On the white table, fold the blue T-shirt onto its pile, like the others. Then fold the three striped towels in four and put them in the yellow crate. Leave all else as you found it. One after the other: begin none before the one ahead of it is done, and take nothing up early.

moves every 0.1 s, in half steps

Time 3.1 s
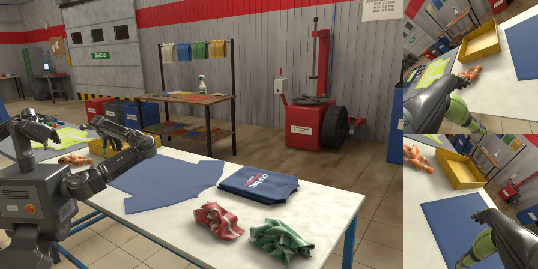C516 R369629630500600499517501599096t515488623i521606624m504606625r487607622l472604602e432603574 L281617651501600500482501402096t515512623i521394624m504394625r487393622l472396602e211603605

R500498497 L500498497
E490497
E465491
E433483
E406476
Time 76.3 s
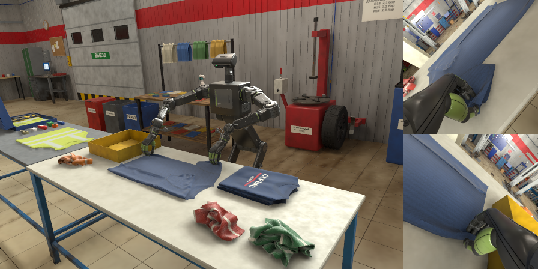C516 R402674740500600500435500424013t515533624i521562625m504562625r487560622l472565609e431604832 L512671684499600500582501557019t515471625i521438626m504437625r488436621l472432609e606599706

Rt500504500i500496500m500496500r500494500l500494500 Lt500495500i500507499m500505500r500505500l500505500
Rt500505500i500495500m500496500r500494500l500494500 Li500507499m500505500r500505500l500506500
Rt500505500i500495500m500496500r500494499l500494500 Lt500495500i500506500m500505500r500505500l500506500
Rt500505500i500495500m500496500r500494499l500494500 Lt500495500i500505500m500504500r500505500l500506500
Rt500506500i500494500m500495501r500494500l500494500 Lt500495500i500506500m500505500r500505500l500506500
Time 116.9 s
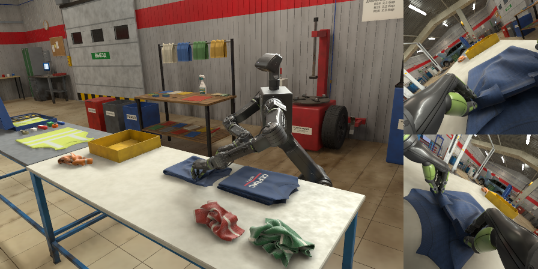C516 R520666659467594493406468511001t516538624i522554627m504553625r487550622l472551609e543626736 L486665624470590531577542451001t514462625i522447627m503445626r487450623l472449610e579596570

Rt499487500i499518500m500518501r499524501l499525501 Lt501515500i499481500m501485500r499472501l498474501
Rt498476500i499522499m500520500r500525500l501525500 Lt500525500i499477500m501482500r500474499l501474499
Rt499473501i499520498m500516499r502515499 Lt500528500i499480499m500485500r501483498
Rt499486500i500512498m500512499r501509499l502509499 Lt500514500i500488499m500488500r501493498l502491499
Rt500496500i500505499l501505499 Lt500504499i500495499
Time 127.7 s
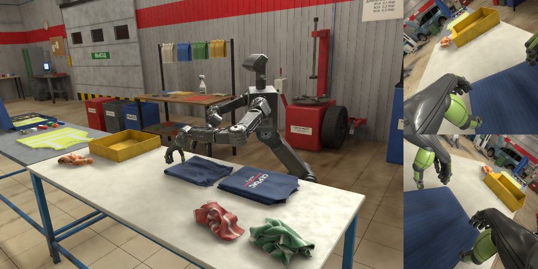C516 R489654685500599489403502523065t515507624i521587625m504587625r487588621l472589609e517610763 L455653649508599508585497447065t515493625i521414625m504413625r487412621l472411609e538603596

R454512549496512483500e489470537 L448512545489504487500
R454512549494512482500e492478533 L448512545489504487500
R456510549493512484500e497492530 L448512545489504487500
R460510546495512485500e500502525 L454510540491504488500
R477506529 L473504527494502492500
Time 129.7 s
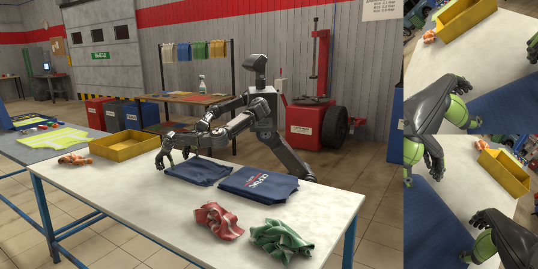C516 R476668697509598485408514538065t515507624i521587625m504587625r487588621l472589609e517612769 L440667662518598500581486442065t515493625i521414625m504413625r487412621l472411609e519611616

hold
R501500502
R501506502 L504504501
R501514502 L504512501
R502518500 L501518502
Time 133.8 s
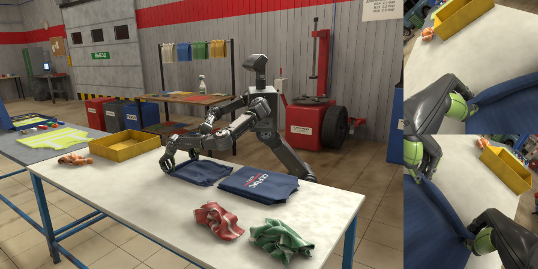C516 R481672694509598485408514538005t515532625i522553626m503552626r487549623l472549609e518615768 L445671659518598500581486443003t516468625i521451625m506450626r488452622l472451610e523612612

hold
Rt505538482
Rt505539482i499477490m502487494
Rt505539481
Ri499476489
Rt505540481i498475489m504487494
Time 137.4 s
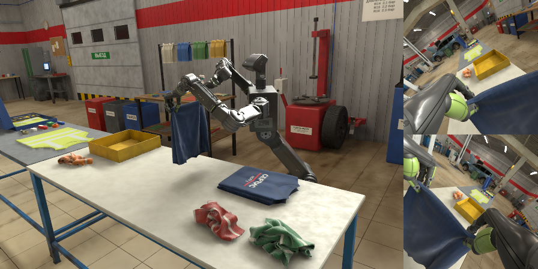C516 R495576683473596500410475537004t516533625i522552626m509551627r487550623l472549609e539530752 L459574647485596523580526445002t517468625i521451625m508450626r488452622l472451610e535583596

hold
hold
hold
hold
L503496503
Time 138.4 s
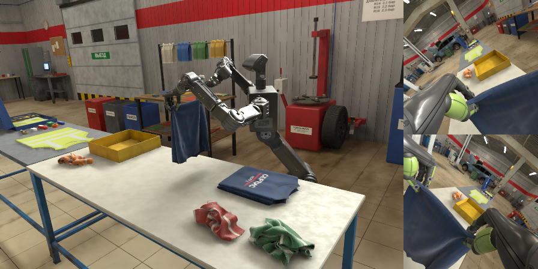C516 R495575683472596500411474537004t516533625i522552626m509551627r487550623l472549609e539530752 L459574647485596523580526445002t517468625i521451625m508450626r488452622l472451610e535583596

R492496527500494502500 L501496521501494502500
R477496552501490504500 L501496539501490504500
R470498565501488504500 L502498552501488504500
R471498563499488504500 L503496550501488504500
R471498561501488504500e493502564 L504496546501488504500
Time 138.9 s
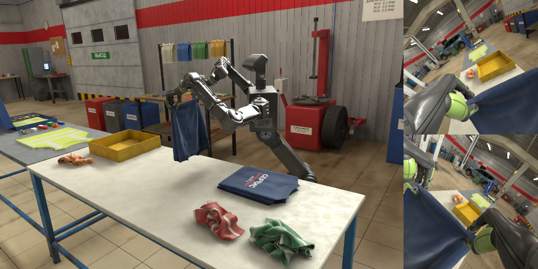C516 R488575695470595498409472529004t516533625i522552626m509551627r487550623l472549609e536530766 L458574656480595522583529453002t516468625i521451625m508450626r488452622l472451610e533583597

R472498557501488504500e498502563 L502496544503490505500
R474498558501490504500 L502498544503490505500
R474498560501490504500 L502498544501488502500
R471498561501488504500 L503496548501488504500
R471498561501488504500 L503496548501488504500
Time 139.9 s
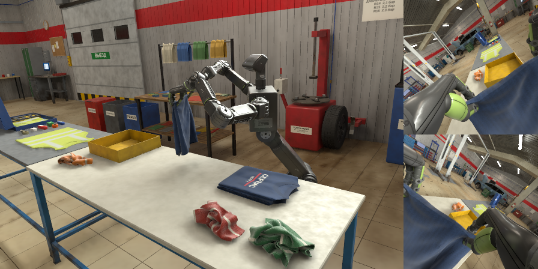C516 R470575727464593493407464507004t517533625i522552626m509551627r487550623l472549609e538538802 L457573680468593520589536473002t516468625i521451625m508450626r488452622l472451610e522581607

R474498558499488504500 L504496546501488504500
R475498554499486506500 L513498550501486504500
R478498550499484506500 L524498555501484504500
R483498547499482506500 L530498556501482506500
R483496545499480506500 L532496557499480506500
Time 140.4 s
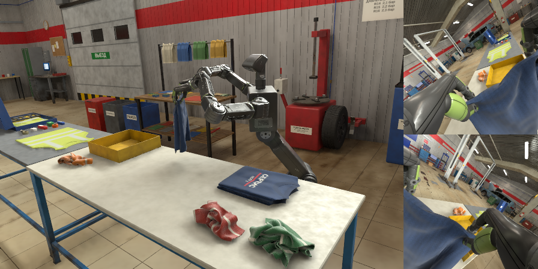C516 R463575740461591487408460494004t517533625i522552626m509551627r487550623l472549609e542547817 L461573694462591516591540487002t516468625i521451625m508450626r488452622l472451610e514577617

R483498545499480506500 L532498557499480504500
R481498547499482506500 L530496556499482504500
R481498545499482504500e519524531 L528498554499482504500e474470566
R482496543499480504500 L528498554501480506500e482456568
R482496543499480506500 L530498554501480506500e491442566
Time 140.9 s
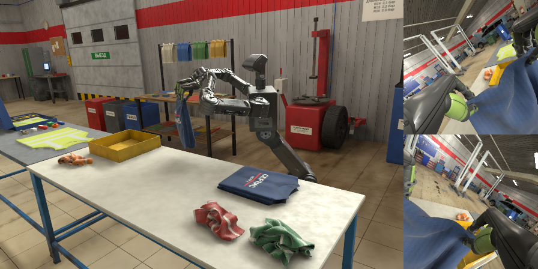C516 R457575753461590479413457478004t518533625i522552626m509551627r487550623l472549609e547554827 L468574709456589508590544503002t516468625i521451625m508450626r488452622l472451610e507569634

R481498545499480506500 L530496554499482504500e497438567
R481498545499482504500 L528498554499482504500e504436569
R480498541499484504500 L527498550501482504500e509438568
R488498524501488504500 L518498529e508462543
R499496506 L507496506500496500500
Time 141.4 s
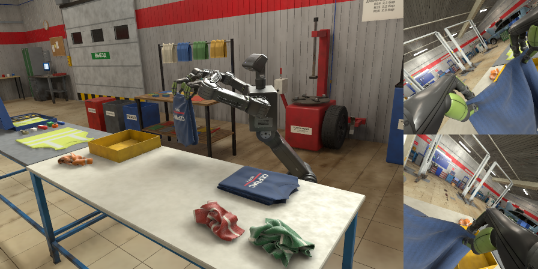C516 R452575764461588472419453465004t518533625i522552626m509551627r487549623l472549609e549561832 L475573723452588501586547517002t516468625i521451625m508450626r488452622l472451610e508553651

hold
hold
L503498497
hold
R502498499
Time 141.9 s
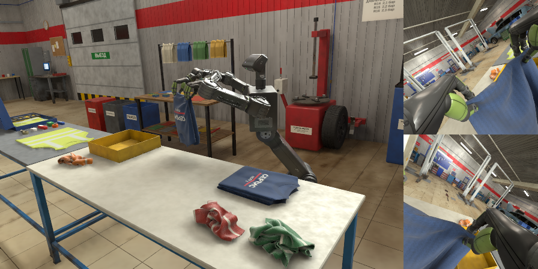C516 R452575763461588472419453465004t518533625i522552626m509551627r487549623l472549609e549561832 L475573722452588501587547517002t516468625i521451625m508450626r488452622l472451610e508553651

L503500497
R501498494
L501498494
hold
hold
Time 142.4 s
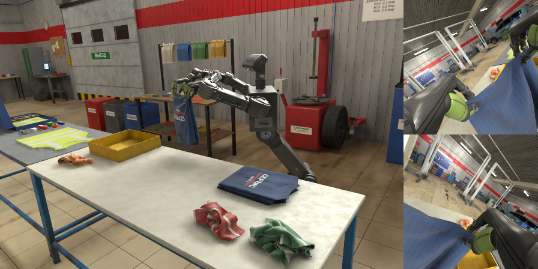C516 R452575763461588472419453465004t518533625i522552626m509551627r487549623l472549609e549561832 L475574722452588501587547517002t516468625i521451625m508450626r488452622l472451610e508553651

hold
hold
hold
hold
hold
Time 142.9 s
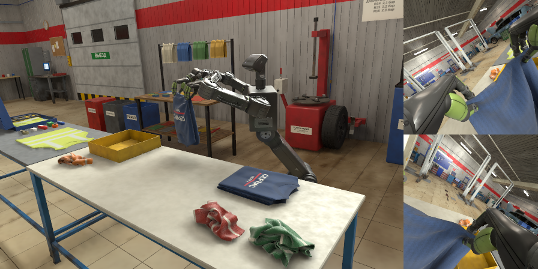C516 R452575763461588472419453465004t518533625i522552626m509551627r487549623l472549609e549561832 L475574722452588501587547517002t516468625i521451625m508450626r488452622l472451610e508553651

hold
hold
hold
hold
hold
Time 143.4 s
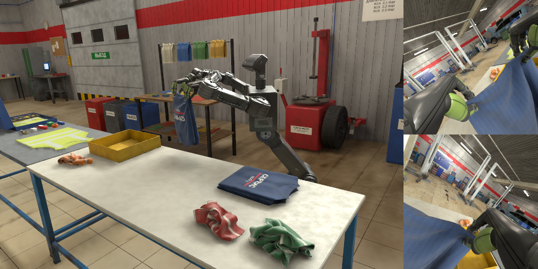C516 R452575763461588472419453465004t518533625i522552626m509551627r487549623l472549609e549561832 L475574722452588501587547517002t516468625i521451625m508450626r488452622l472451610e508553651

hold
hold
hold
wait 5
B500499503
B500498509
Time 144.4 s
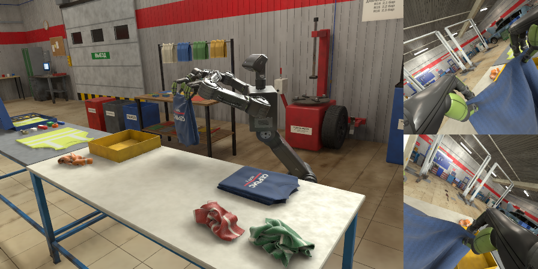C516 R452575763461588472419453465004t518533625i522552626m509551627r487549623l472549609e549561832 L475574722452588501587547518002t516468625i521451625m508450626r488452622l472451610e508553650

B500498515
B500497520
B500496526
B500495532
B500494537
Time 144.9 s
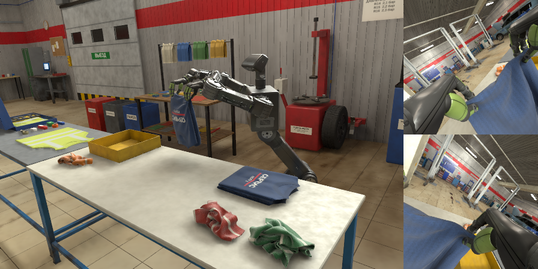C516 R448575752464588469422453458004t518533625i522552626m509551627r487549623l472549609e539561829 L475574713452588496585547525002t516468625i521451625m508450626r488452622l472451610e514553645

B500493542
B500492547
B500491551
B500490556
B500490561
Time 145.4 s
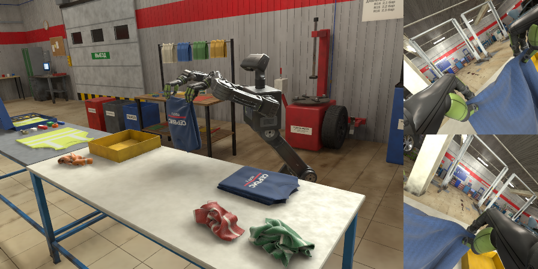C516 R444575729470588463431453444003t519533625i522552626m509551627r487549623l472549609e519561821 L477574696454588488579547540002t516468624i521451625m508450626r488452622l472451610e528553636

B500490565
B501489569
B501488571
B500487575
B500487576
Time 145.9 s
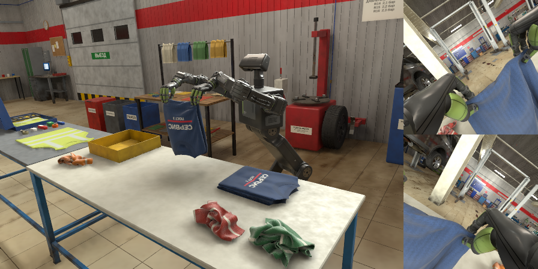C516 R445575694481588456449453428003t519533625i522552626m509551627r487549623l472549609e494561804 L487574671459588476565547560002t515468624i521451625m508450626r488452622l472451610e552553627

B501487578
B501487581
B500487583
B500486583
B501486584
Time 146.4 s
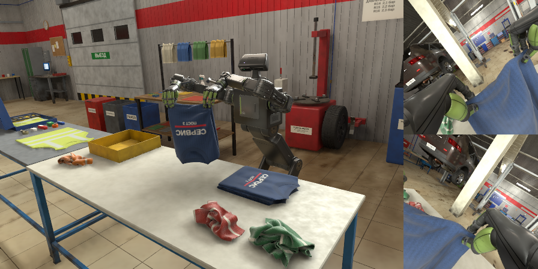C516 R459575657496588452473453416003t520533625i522552626m509551627r487548623l472549609e471561775 L505574647468588465544547577002t515468624i521451625m508450626r487452622l472451610e581553625

B501486585
B501486585
B500486583
Rt500541480 B500486583
B501487582
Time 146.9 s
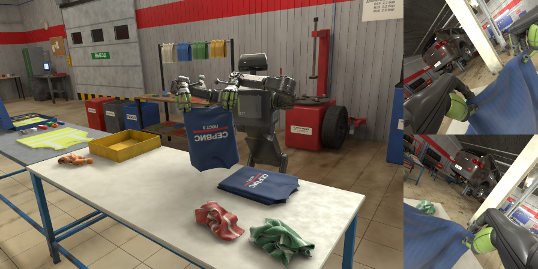C516 R484575624511588453501453412003t521533625i522552626m509550627r487548622l472549609e458561740 L531574629481588456517547587002t515468624i521451625m508450626r487452622l472451610e610553633

B501487581
B500487578
B500487576
B501488573
B501489570
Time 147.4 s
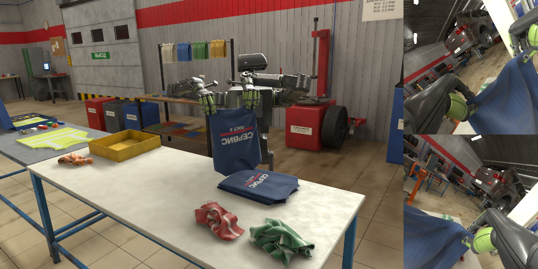C516 R516575602524588459527453416003t521533625i522552626m508550627r487548622l472549609e457561705 L559574621495588453491547588002t515468624i521451625m508450626r487452622l472451610e634553647

B500489566
B500490562
B500490559
B500491554
B500492550
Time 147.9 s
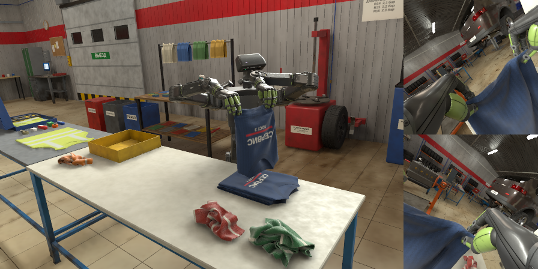C516 R545575592533588465546453425003t522533625i522552626m508550627r487548622l472549609e463561679 L582574621506588453471547583002t515468624i521451625m508450626r487452622l472451610e648553664

B500493545
B500493540
B500494535
B500495529
B500496523
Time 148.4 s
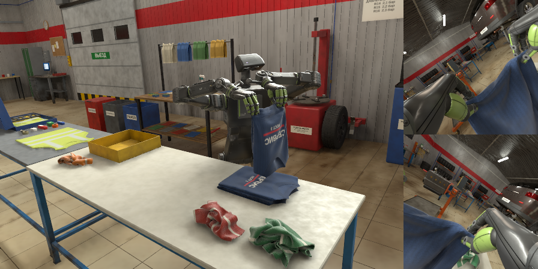C516 R563575589538588471557453432003t522533625i522552626m508550627r487548622l472549609e470561663 L596574623513588454459547578002t515468624i521451625m508450626r487452622l472451610e655553675

B500497518
B500498512
B500499506
hold
hold
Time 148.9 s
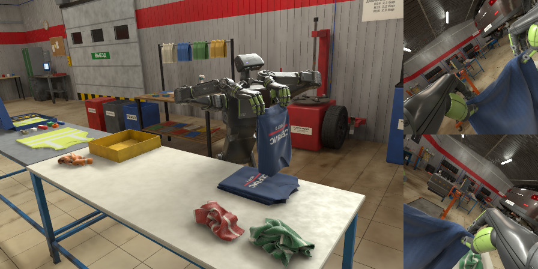C516 R569575589539588472559453435003t522533625i522552626m508550627r487548622l472549609e472561659 L600574624515588455456547576002t515468624i521451625m508450626r487452622l472451610e657553679

hold
hold
E497499
E479497
E449492
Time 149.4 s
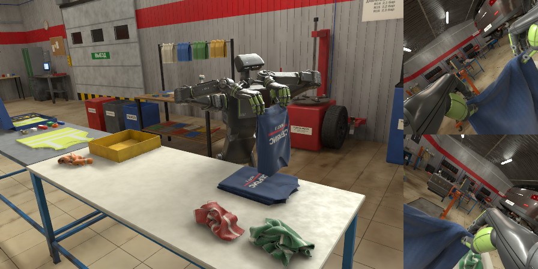C516 R569575589539588472559453435003t522533625i522552626m508550627r487548622l472549609e472561659 L600574624515588455456547576002t515468624i521451625m508450626r487452622l472451610e657553679

E417488
E397485
E395485
E412487
E444492
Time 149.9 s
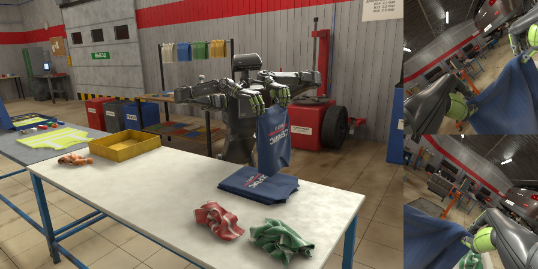C516 R569575589539588472559453435003t522533625i522552626m508550627r487548622l472549609e472561659 L600574624515588455456547576002t515468624i521451625m508450626r487452622l472451610e657553679

hold
hold
hold
hold
hold
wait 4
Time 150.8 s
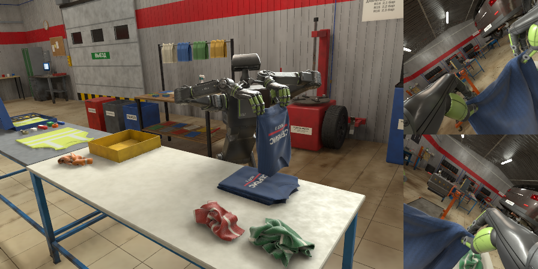C516 R569575589539588472559453435003t522533625i522552626m508550627r487548622l472549609e472561659 L600574624515588455456547576002t515468624i521451625m508450626r487452622l472451610e657553679

R511500481496498496500 L511502483494498496500e504492506
R520504461490496491500 L522504465490498493500e507484512
R524506453487494489500 L526506455488496493500e505482512
R522506453489494489500 L526506455486496493500e501484510
R522504453489496489500 L524504459486496491500e500494504
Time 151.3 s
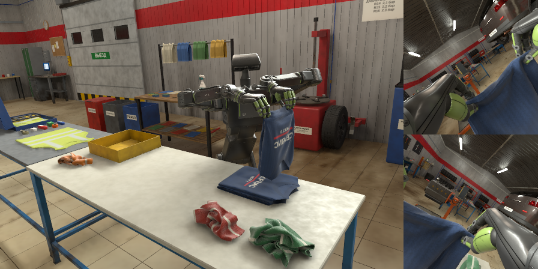C516 R574577578548582467557443441003t522534625i522552626m508550627r487548622l472549609e477566655 L606575613522581446457557570002t515468624i521451625m508450626r487452622l472451610e658550681

R520502455487496489500 L524504459486496491500e500506496
R522502455487494489500 L524506459486498493500
R522504455487494489500 L526506459486498493500
R524504453487496489500 L526506457486496493500
R524504455487496489500 L524506457488496493500
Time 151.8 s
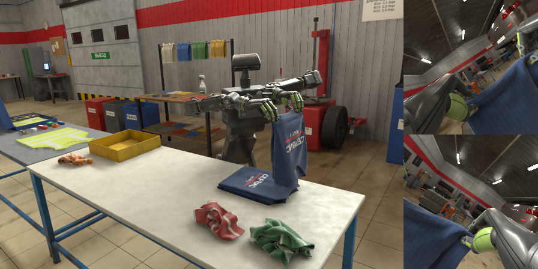C516 R580578564558572462553431451002t522534625i522553626m508550627r487548622l472549609e486576648 L613577600530572438460569560002t515468624i521451625m508450626r487452622l472451610e658553679

R522504455487496489500 L524506459488496491500e492512490
R522504455487494489500 L524506459486496491500
R522502455487494489500 L524504457486498491500
R520504457490496491500 L522504461488498493500
R513502475492498494500 L515502477492498496500
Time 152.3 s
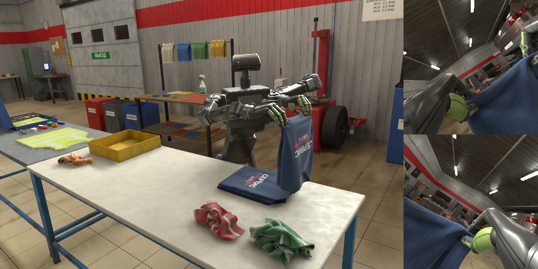C516 R586580551567562459548422460002t522534625i522553626m508550627r487548622l472549609e503588642 L619579588537562431464578551002t516467624i521450625m508450626r487452622l472451610e656557677

R506498496 Lt504462482
hold
hold
hold
hold
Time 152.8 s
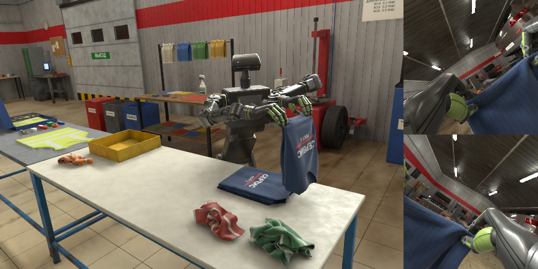C516 R586580550567561458547421461002t522534625i522553626m508550627r487548622l472549609e505589642 L619578588537561431464579550002t515467624i521450625m508450626r487452622l472451610e656557676

L504498502
R504496504 L506498502
hold
hold
hold
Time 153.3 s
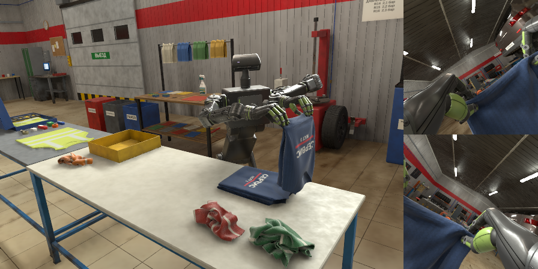C516 R586580550567561458548421461002t522534625i522553626m508550627r487548622l472549609e505589642 L620579587537562431464579550002t515467624i521450625m508450626r487452622l472451610e656558676

hold
hold
hold
hold
hold
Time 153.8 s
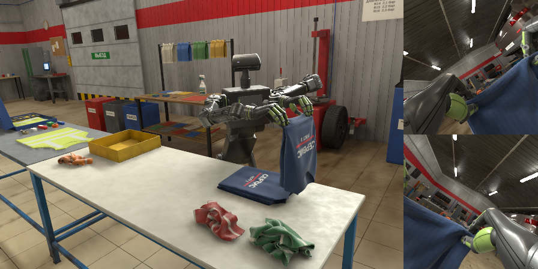C516 R586580550567561458548421461002t522534625i522553626m508550627r487548622l472549609e505589642 L620579587537562431464579550002t515467624i521450625m508450626r487452622l472451610e656558676

hold
hold
hold
hold
hold
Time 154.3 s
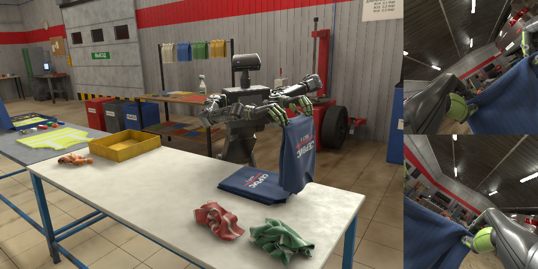C516 R586580550567561458548421461002t522534625i522553626m508550627r487548622l472549609e505589642 L620579587537562431464579550002t515467624i521450625m508450626r487452622l472451610e656558676

hold
hold
hold
hold
hold
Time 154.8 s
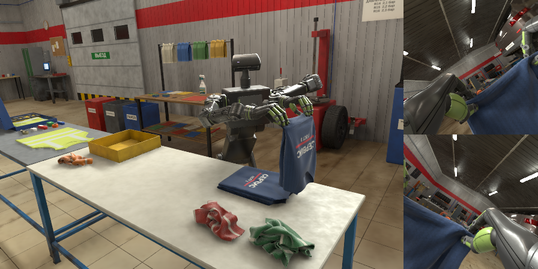C516 R586580550567561458548421461002t522534625i522553626m508550627r487548622l472549609e505589642 L620579587537562431464579550002t515467624i521450625m508450626r487452622l472451610e656558676

hold
hold
hold
hold
hold
